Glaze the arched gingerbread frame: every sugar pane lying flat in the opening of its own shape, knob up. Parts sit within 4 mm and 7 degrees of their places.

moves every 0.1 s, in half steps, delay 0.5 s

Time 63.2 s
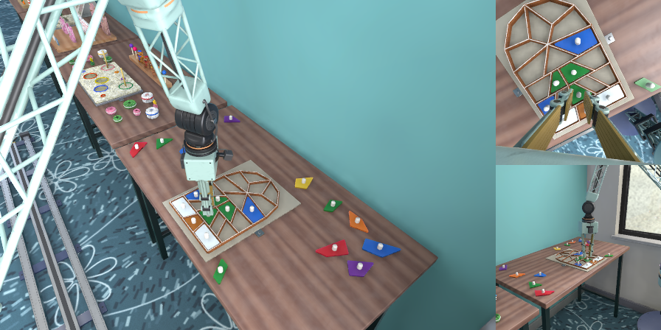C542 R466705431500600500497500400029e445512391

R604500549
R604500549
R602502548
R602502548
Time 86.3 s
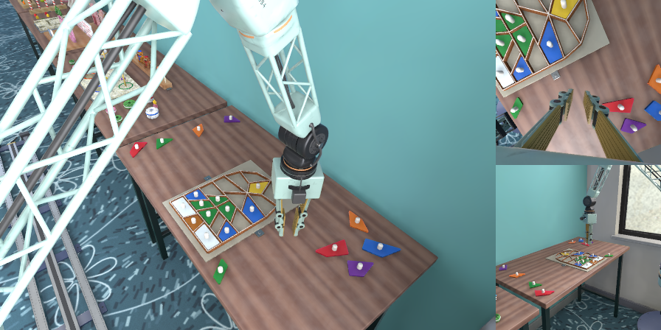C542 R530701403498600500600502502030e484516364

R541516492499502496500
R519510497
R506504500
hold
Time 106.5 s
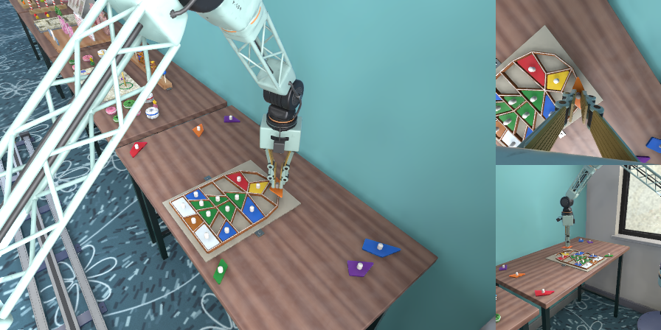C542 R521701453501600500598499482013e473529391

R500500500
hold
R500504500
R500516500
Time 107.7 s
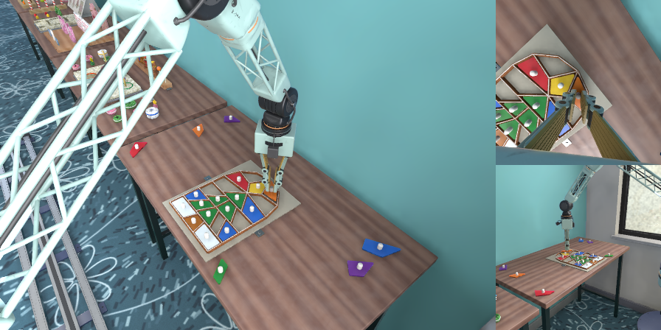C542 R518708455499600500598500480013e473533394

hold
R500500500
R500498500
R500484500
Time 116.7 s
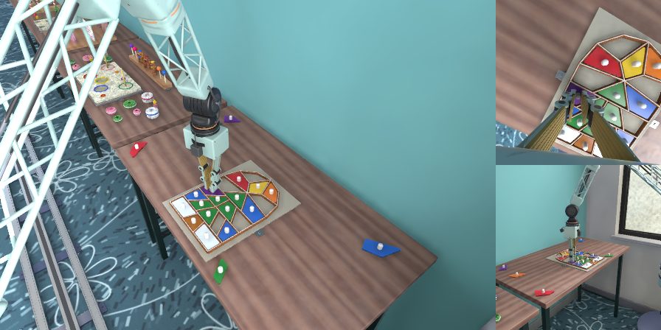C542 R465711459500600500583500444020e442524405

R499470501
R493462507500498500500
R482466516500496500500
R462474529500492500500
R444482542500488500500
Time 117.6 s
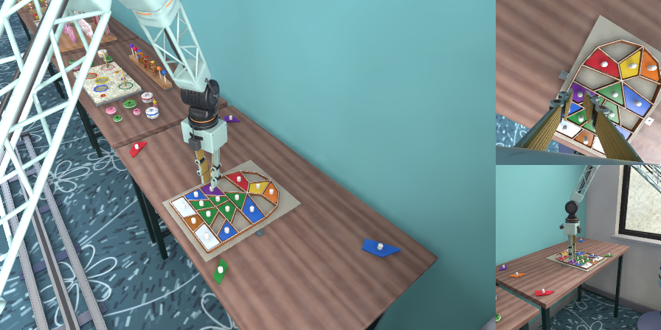C542 R463704461500600500584500445030e439520402

R410500567501478501500
R411500569501478501500
R410500567501478501500
R410502567503478503500
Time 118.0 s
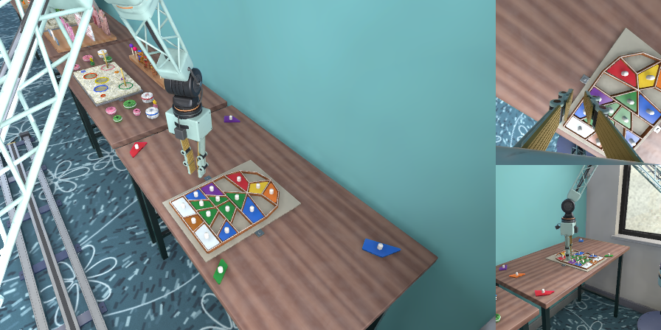C542 R449701472500600500589500455029e429521406

R411500569503480503500
R411500569503480503500
R410504567503478503500
R410506567504478502500
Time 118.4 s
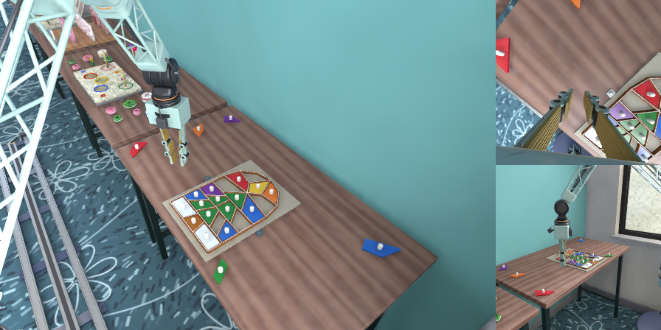C542 R431701486501600499595499470030e416525413

R411510566504478502500
R413510568504478502500
R420514561503480503500
R431518554503484503500
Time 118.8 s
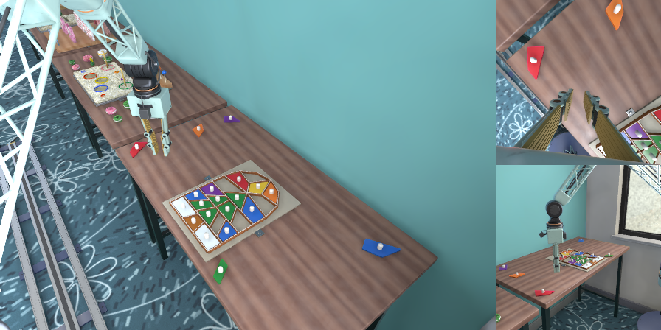C542 R412701500501600499599499485030e404532420

R451518538503488503500
R469516525504492502500
R487508512
R496502504
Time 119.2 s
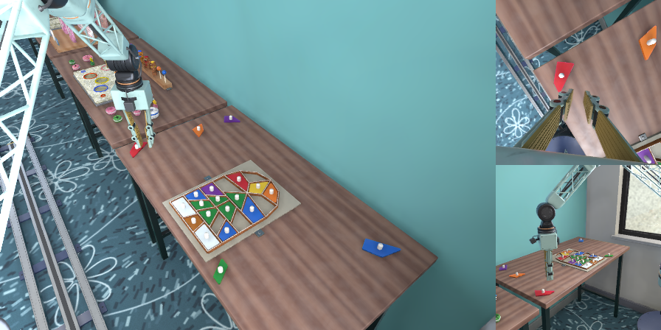C542 R394702514501600499600499501030e393540426

hold
hold
R501516501
R501528501
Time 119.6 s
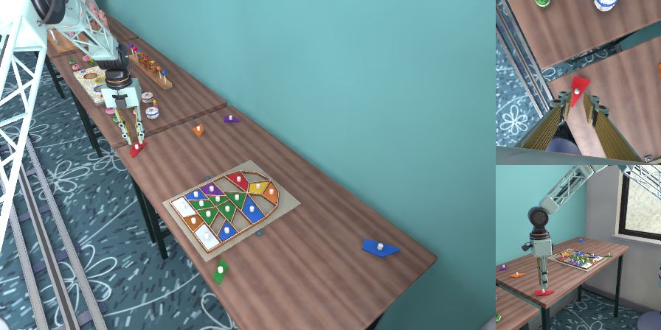C542 R383706523501600499599500510029e386549431

R501534501
R500524500500500500482
R500514500
hold
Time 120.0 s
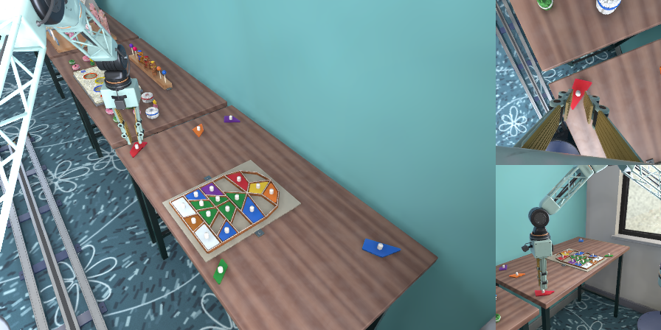C542 R382706524500600500599500511030e386548431

hold
R500496500
R500480500
R501462499
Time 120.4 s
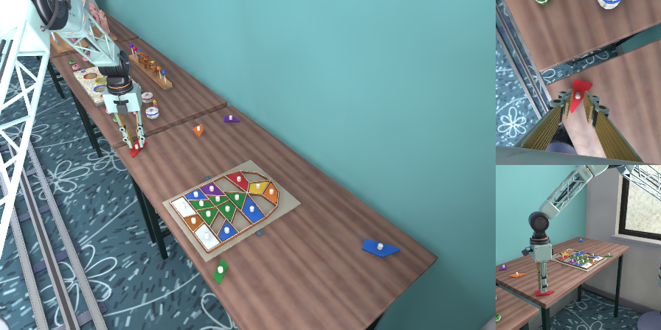C542 R382712524500600500599500511030e386552433

R509448495500504500500
R519448488500510500500
R540454475500520500500
R559464464499530501500
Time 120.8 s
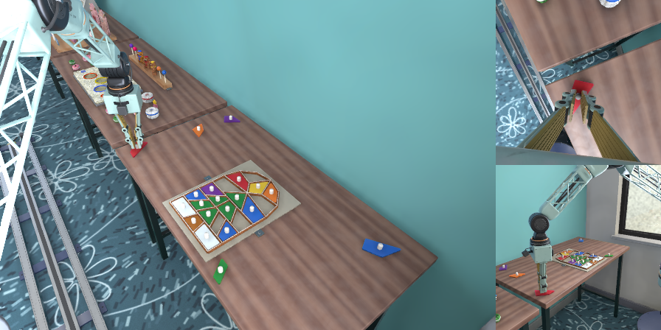C542 R382712524500600500599500511013e386552433

R580480452499538501500
R592488444497544500500
R594494440497548500500
R595498441497550500500
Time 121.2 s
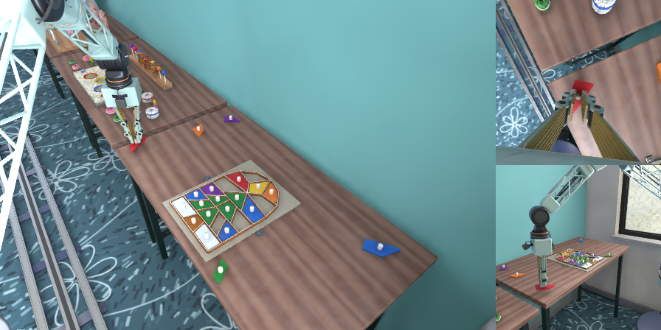C542 R384703523500600501600500508013e387546429

R597500440497550500500
R597500440497548500500
R595500441497548497500
R595500441497548497500
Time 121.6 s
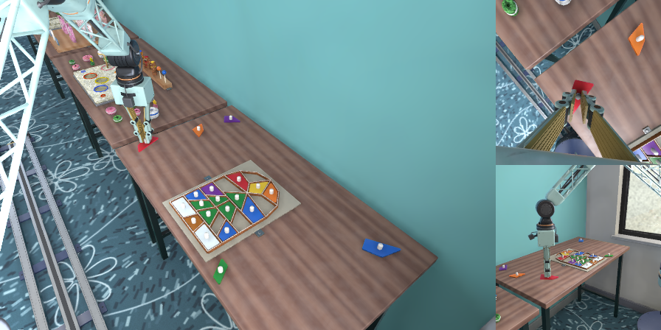C542 R397698515500600501599501486013e396536423

R594500440496548498500
R597498440497548500500
R595500441497548500500
R595500441497548497500
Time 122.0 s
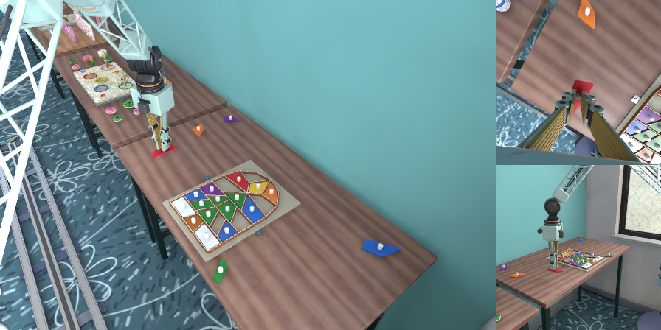C542 R419698501499600501586502448013e409529417

R595500441497548497500
R595498441497548497500
R595500441499548499500
R595500441499548499500
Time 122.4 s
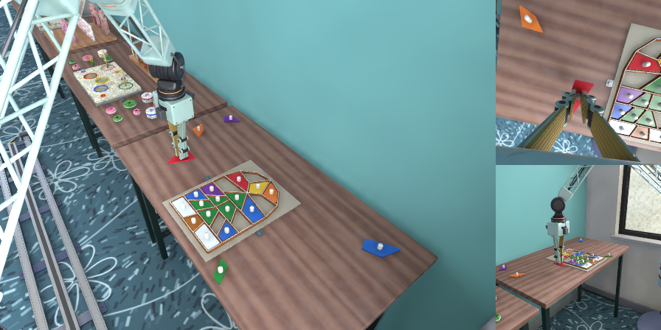C542 R439698488499600501562501422013e421524411

R597500440499548499500
R595500441496548498500
R595502441496548498500
R595504441497548497500
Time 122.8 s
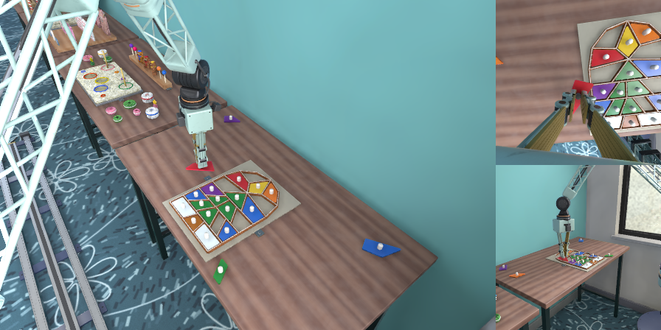C542 R458698475499600501531501405013e434521405

R594508440499548499500
R592510441499546499500
R586514447497544497500
R573514456497538497500
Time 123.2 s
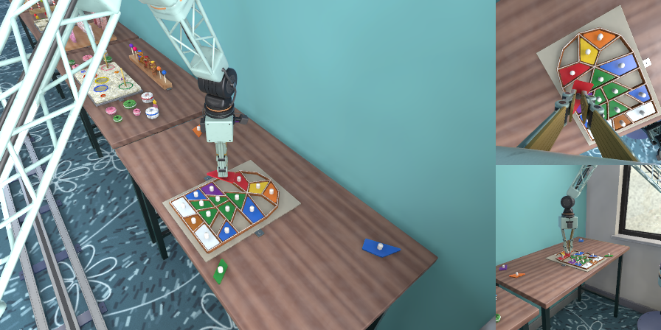C542 R478698463499600501496501400013e447520398

R553516469499528496500
R535516479500518497500
R515508489
hold
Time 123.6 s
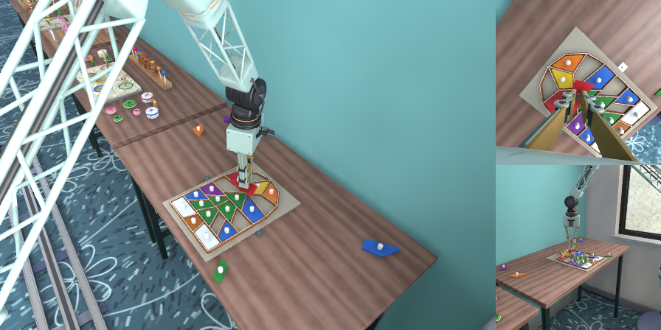C542 R498699450498600501463500407013e460520391

hold
hold
R501516499499500499500
R501532499
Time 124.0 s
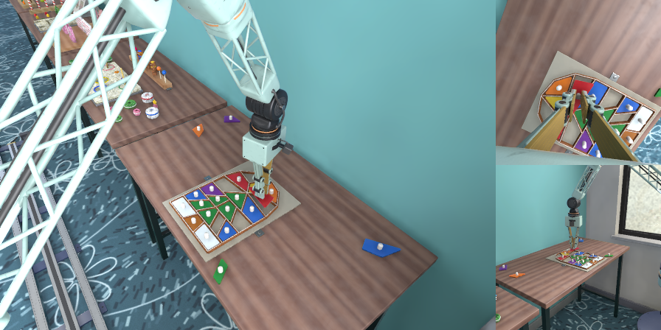C542 R510702443499600501443500418013e468522387

R503538500
R500530500
R500520500
R500516500500502500516
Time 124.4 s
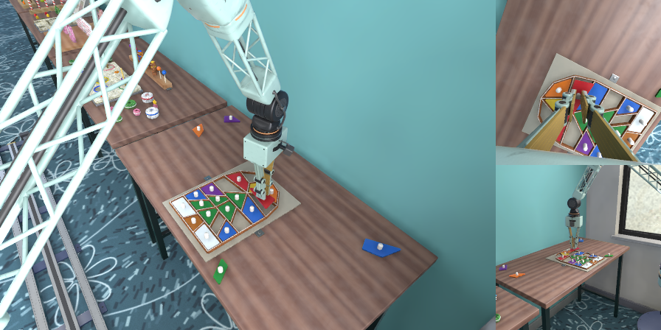C542 R510703443500600501443500418013e468522387

hold
R500502500500500500500
hold
R500498500
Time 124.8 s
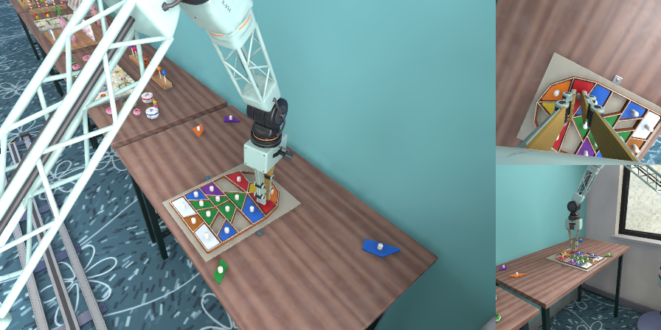C542 R510709442500600500443500418013e470527390

R500486500
R501470499
R509462495
R520464490
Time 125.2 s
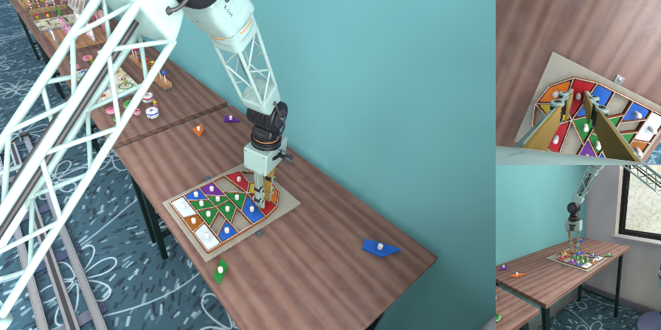C542 R511711442500600500442500419029e471528391

R544472477
R567480467500498500500
R589488455
R600494450500498500500
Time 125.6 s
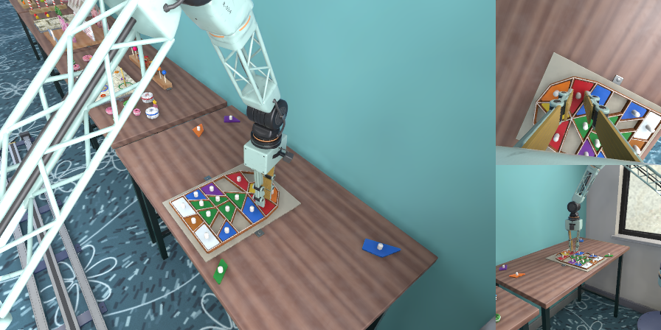C542 R511708442500600500442500418030e470526390

R605498446500498500500
R605500446
R605500446499498499500
R606500448499496496500
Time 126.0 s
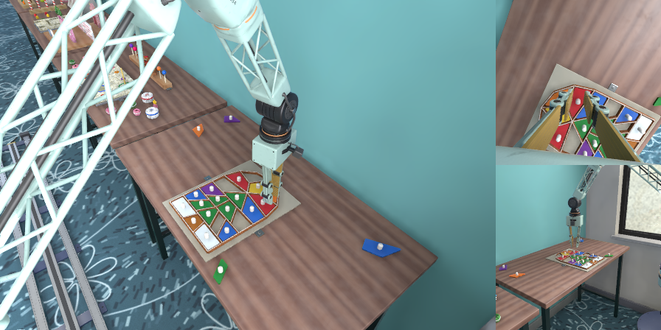C542 R519702438500600500443500418030e473523384

R606500448
R605502446500498497500
R605504446499498499500
R608506446
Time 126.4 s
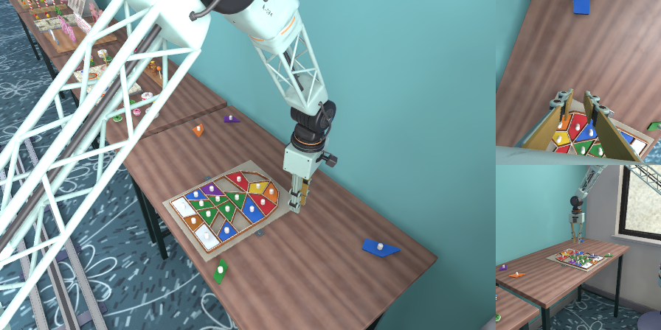C542 R540701427499600501444500417029e486526375

R603508448499498496500
R603512448
R595514453499498496500
R583516458499498496500
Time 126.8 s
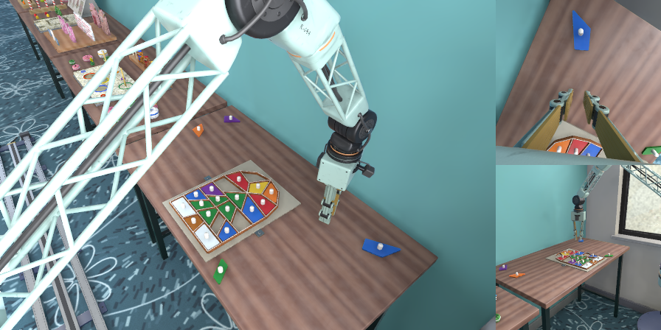C542 R562701416499600501445500416029e498531367

R560518471
R539516481502498496500
R517510492
hold
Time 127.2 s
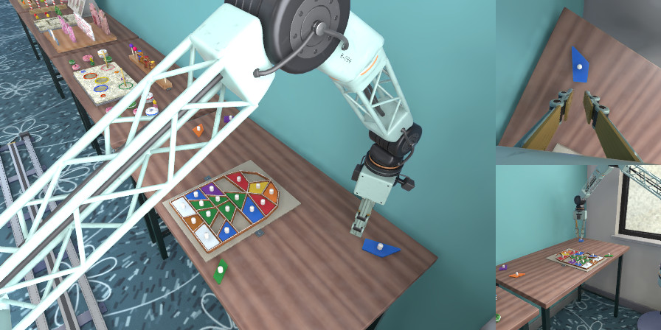C542 R581702406498600500447499415030e510539359

hold
hold
R501514501499500499500
R501528501
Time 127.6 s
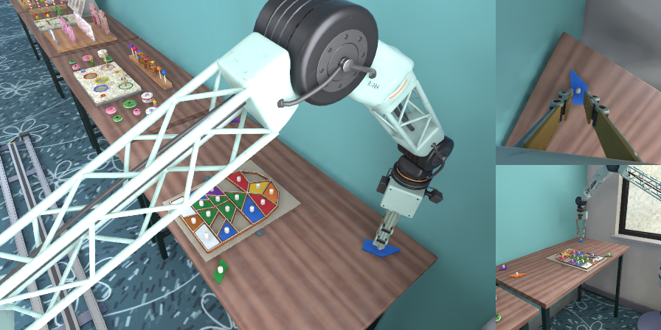C542 R597706397498600500448499415030e517546354

R501534501
R500524500
R500510500
hold
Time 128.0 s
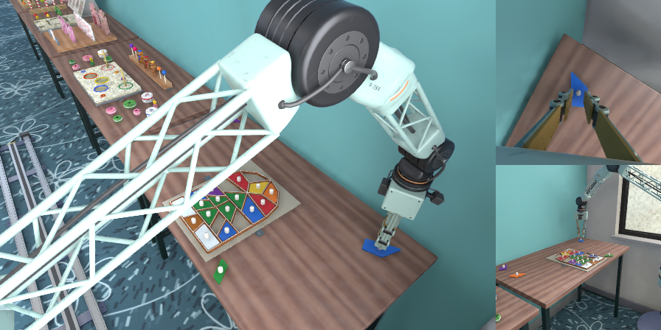C542 R597706397500600501448500414029e517546354

hold
R500500500500500500482
hold
hold
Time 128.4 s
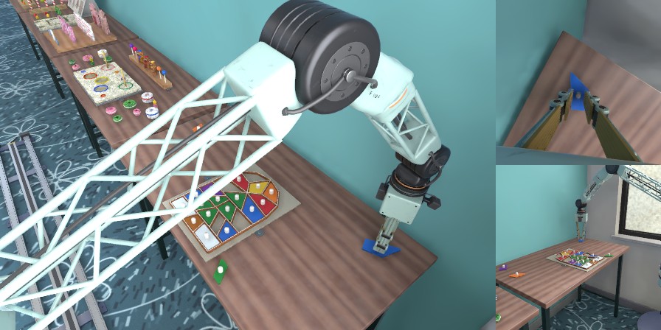C542 R598712397500600500448500414029e519550355

hold
hold
hold
R500496500
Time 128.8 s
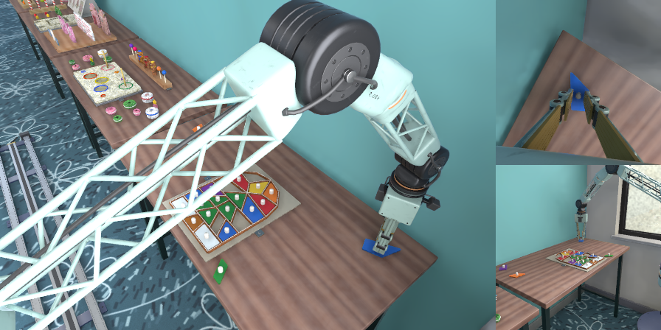C542 R598712397500600500448500414030e519550355

R500482500
R499464501
R491448505500502500500
R481444512
R459452520500504500500
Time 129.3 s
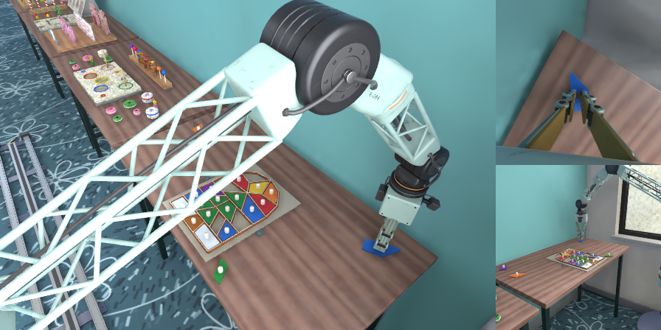C542 R598712397500600500448500414013e519550355

R439466534499506501500
R420480545499508501500
R411488553499508501500
R404496551500510503500
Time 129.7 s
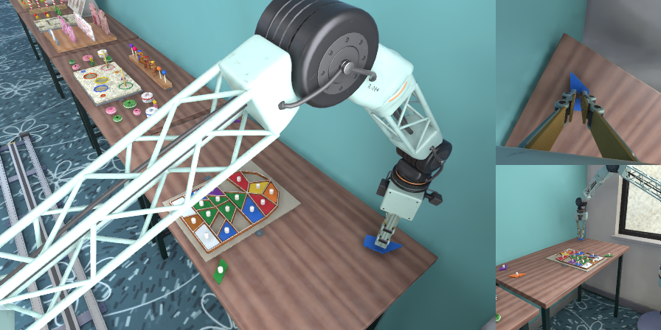C542 R597706397500600500448500415013e517546355

R405498553500510503500
R402500553500510503500
R404500554500510503500
R402498553500510503500
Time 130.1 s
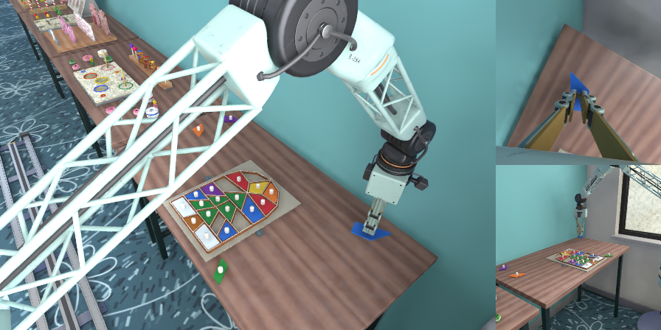C542 R586698404501600500444501417013e508536358

R405500553500508503500
R405500553500508503500
R405500553500510503500
R404500554501510504500
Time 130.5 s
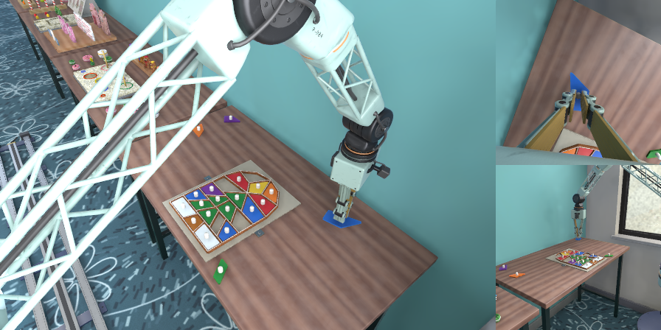C542 R568698414501600500439501421013e497530366

R404500554501510504500
R404500554500510503500
R405500553501510501500
R405498553501510501500
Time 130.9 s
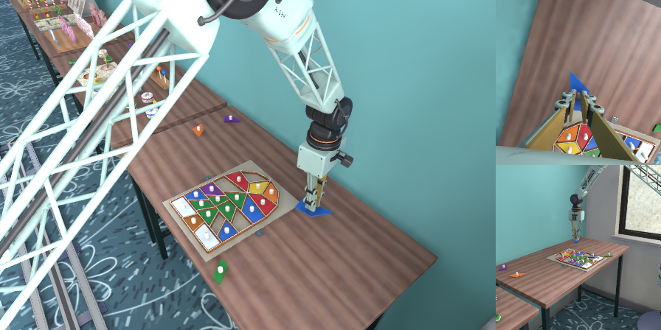C542 R548698425501600500434501425013e486525374

R405498553501508504500
R405502556501508504500
R405506553500510503500
R404508551501510501500
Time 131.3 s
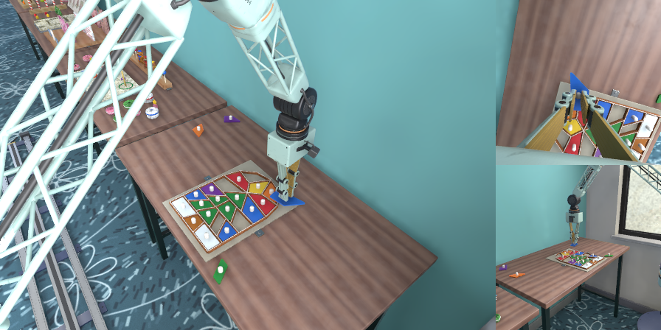C542 R526698438501600499428500431013e475523382

R405512553501510501500
R414514548503508503500
R425516543501508504500
R446516530
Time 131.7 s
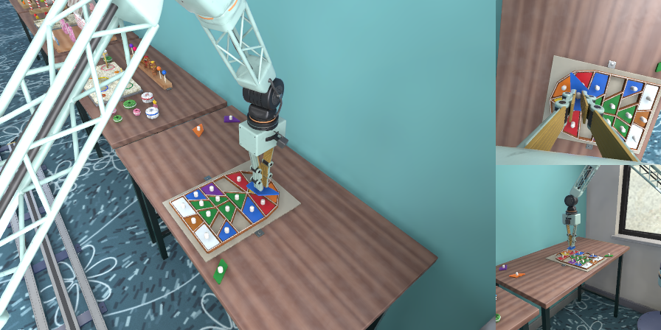C542 R506698449501600500423500436013e463521390

R465514521501504501500
R484508509
hold
hold
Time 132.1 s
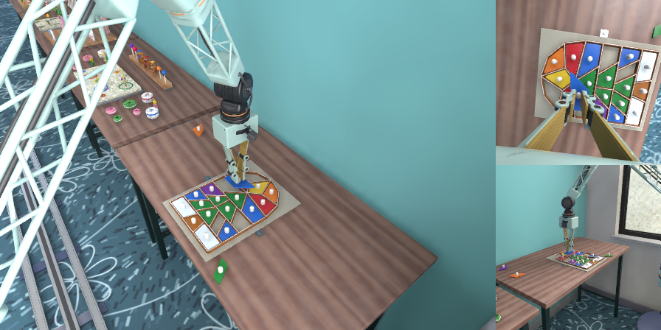C542 R487700460501600499419501441013e451522398

hold
hold
R500516500501500501500
R500530500
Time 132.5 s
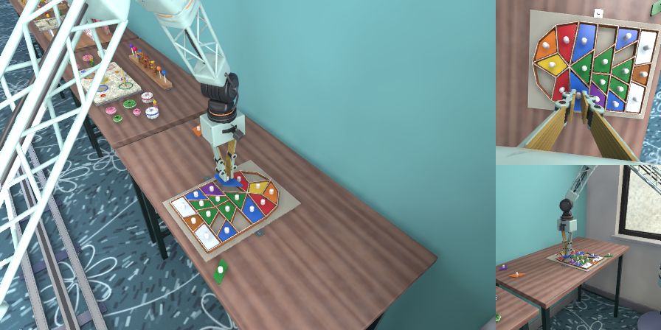C542 R478703465501600499417501444013e447524402

R500536500
R500528500
R500518500
R500514500500500500516
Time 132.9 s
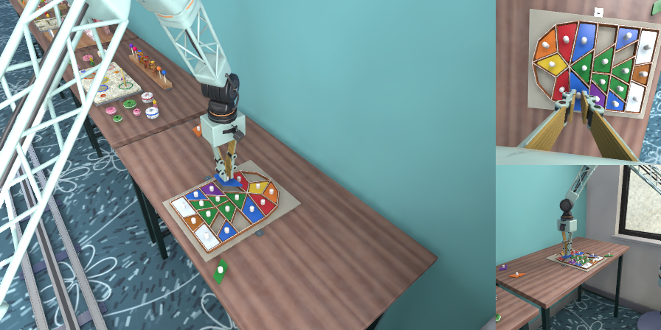C542 R479703465500600500417500444013e447524402

hold
hold
hold
R500502500
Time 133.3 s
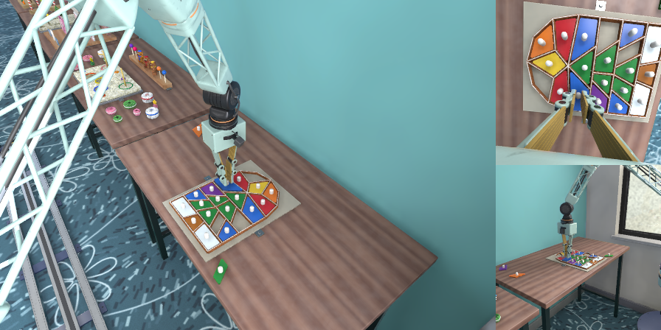C542 R479709465500600500417500444013e449528404

hold
R500498500
R500484500
R503472500
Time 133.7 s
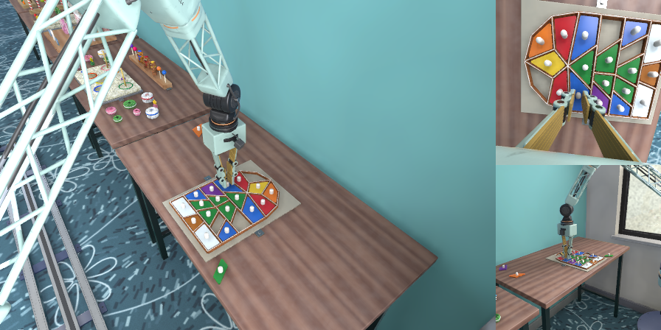C542 R479711465500600500417500444025e449529405

R513470499
R530480503500498500500
R559490503
R586498506500496500500
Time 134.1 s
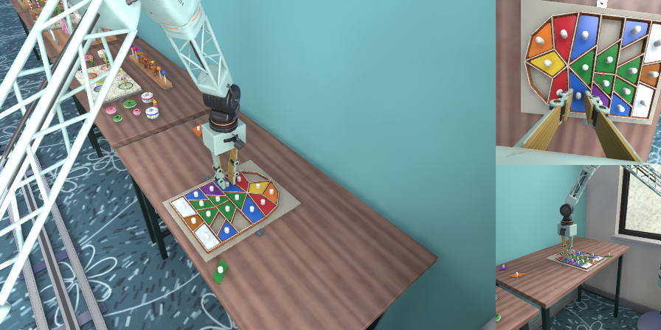C542 R479711465500600500417500444030e449529405

R605502506500496500500
R602504505
R579506504
R552504504500498497500
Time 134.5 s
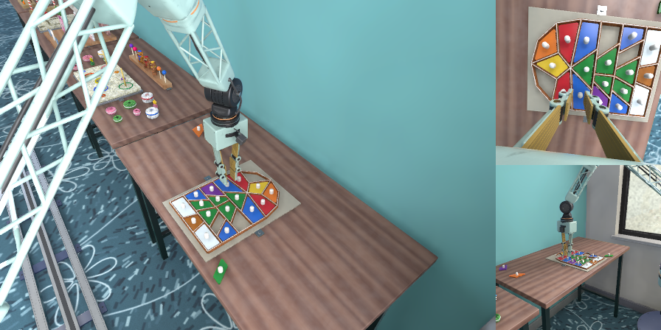C542 R481706465500600500417500444029e450526402

R524502503
R508502500
hold
hold
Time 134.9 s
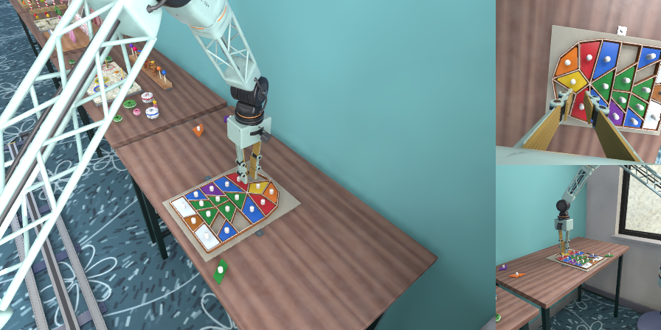C542 R501705466499600500419499442030e461531401

hold
B500504500
B500512500
B500521500
